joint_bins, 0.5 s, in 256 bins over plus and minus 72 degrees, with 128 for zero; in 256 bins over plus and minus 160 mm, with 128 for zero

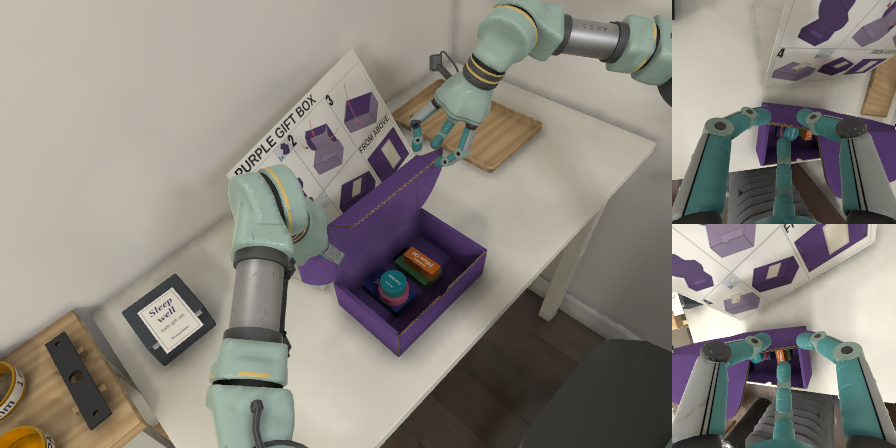R joints 119 34 -99 76 -93 91 -32, 616 -160 221, 30 34 -89, -61 -65 -45, 35, tips 0 -26 147, 22 13 146, -22 13 146. L joints 118 31 -98 76 -94 90 -28, 617 124 221, 30 -33 -89, 61 -65 45, 35, tips 0 26 147, 23 -13 146, -22 -13 146. Torso joints 204. Base. Camera 210 345 798, 54 -36 -76, -67 -73 -13

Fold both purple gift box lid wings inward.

122 127 128 126 129 126 135 64 128 128 128 128 128 128 128 128 128 122 128 128 125 129 127 130 65 128 128 128 128 128 128 128 128 128 128 128 128 128
